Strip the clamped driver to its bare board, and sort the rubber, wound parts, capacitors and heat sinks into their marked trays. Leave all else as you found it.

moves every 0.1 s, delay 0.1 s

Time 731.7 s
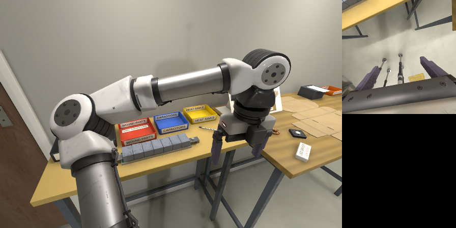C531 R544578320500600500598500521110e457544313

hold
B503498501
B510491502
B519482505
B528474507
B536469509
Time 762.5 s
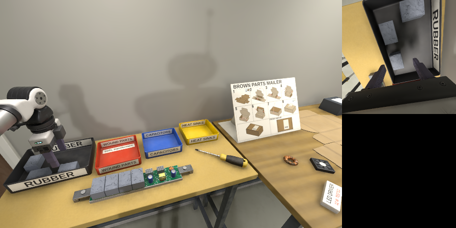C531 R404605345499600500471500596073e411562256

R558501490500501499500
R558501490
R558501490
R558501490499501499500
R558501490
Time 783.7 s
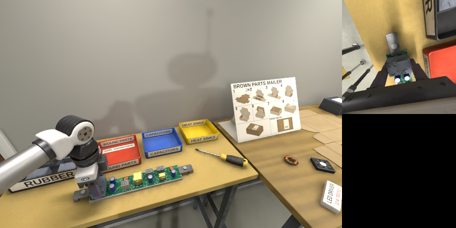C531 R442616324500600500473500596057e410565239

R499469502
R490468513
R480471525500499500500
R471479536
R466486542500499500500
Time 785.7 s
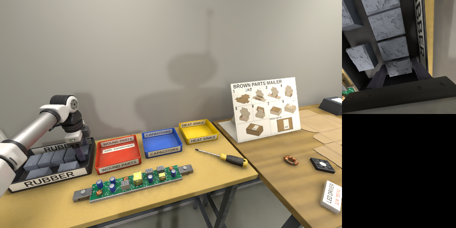C531 R409620365500600500469500595067e414570275

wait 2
R500485500
R502471499500500500482
R512468494
R523475489
R533482483
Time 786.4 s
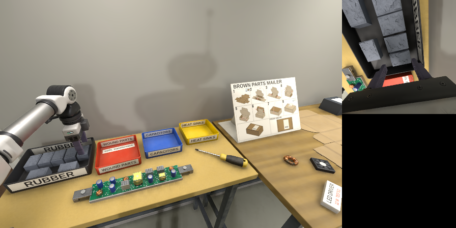C531 R412609364500600500469500595066e415565275

R541487479500501500500
R547492475
R551495474500501499500
R552498473
R552500473500501499500
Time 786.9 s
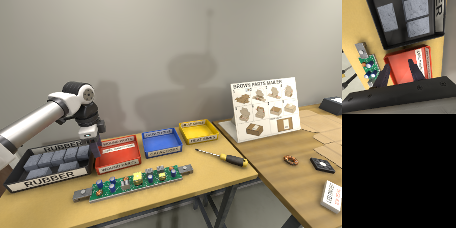C531 R435604352499600500470499596049e413560265

R553503473
R552505474499501499500
R549507475499501499500
R545509477
R538511481
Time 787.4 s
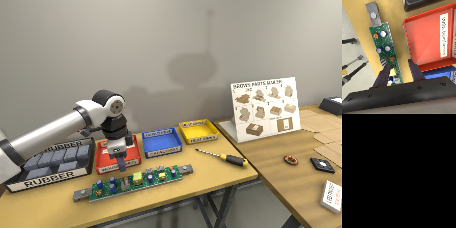C531 R462606338499600500472500596049e413557261

R530514485500501499500
R517518492
R506520497
R501518500
R500514500
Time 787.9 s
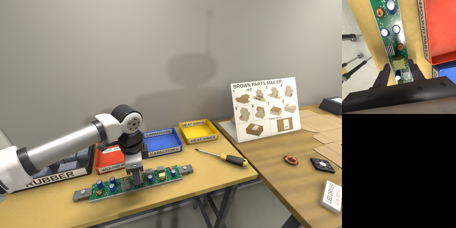C531 R472615332500600500473500596049e413559263

R500508500
hold
hold
R500500500500500500477
hold
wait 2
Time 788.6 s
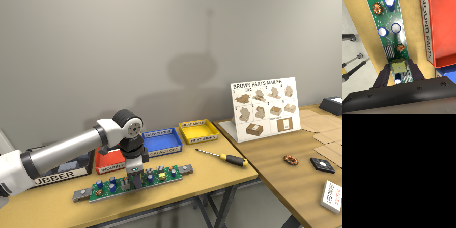C531 R472618332500600500473500596041e413561264

hold
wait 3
R500494500
R500487500
R500476500
R498469501
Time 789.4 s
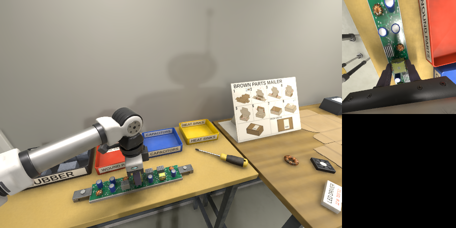C531 R472615333500600500473500596037e413560263

R491474508499503500500
R481478515500507500500
R473482522500509500500
R467486527500511501500
R463492531500513501500
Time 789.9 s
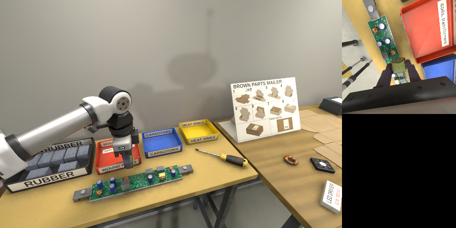C531 R463602340501600500483501598037e414557264

R461497532500513500500
R461502531501513500500
R464507529501512501500
R470515525501510501500
R477522520500508501500
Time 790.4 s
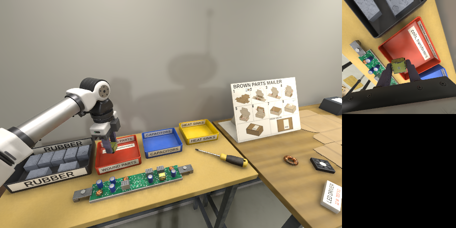C531 R444603356500600500506500600037e415561271

R486531511500505501500
R495537504
R500532500
R501522499500500500510
R500511500
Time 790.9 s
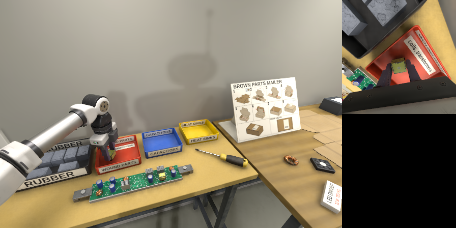C531 R439618360500600500512501599037e414570273

R500504500
hold
hold
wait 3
R500484500
R500469498500501500483
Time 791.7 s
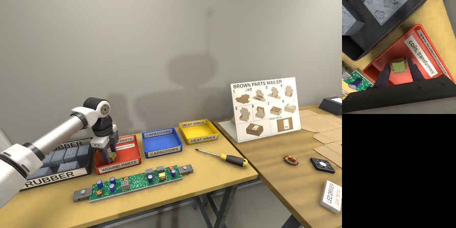C531 R439620360500600500512501599047e413571273

R502468486501507499500
R503478471500514500500
R504488457500519500500
R506494449500520500500e492491454
R506500445500520500500e494488447
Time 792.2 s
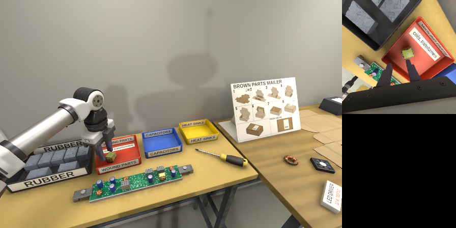C531 R440608349500600500529500596031e412566264

R506503444499520500500e495497448
R506506450499519499500e496508456
R505506460499517499500
R503504477499511500500
hold
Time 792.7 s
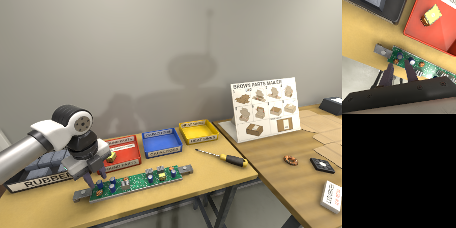C531 R443609322500600500560500580030e409566239

hold
hold
R500506500
R500513500
R500518500
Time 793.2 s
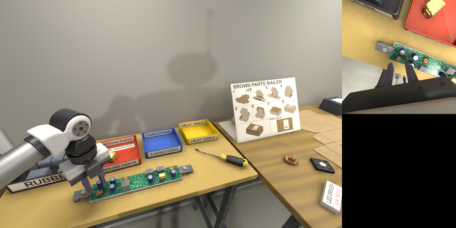C531 R443611320500600500563500578030e409567238

R500519500
R500517500
R500513500
R500508500
hold
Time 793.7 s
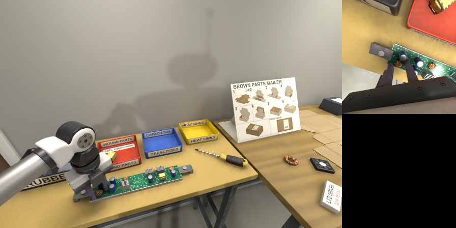C531 R443619320500600500563500578030e409571238

hold
R500499500500500499470
hold
R500500500
hold
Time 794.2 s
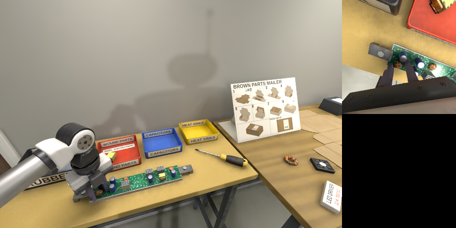C531 R443620320500600500563500578030e408572237

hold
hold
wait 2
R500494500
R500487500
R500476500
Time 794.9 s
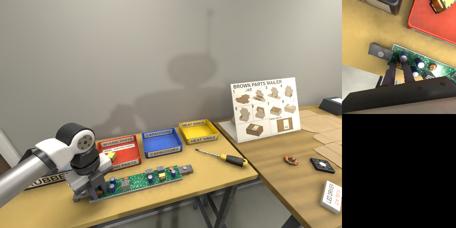C531 R443620320501600500563500578020e409572237

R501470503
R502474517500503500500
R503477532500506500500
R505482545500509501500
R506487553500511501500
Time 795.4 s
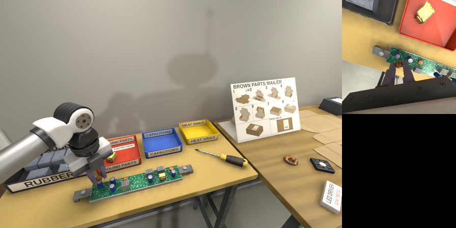C531 R444607327501600500566500575020e409565245

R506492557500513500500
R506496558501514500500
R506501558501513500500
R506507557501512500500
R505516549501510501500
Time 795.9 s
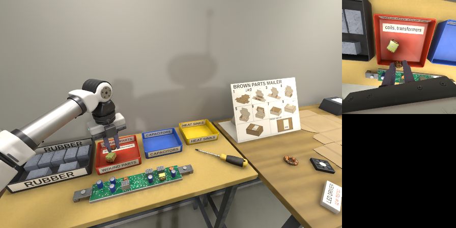C531 R447603357501600499582500558020e415563274

R503525539501508501500
R501534522
R500539508501502500500
R499533500
R500522499500500500510
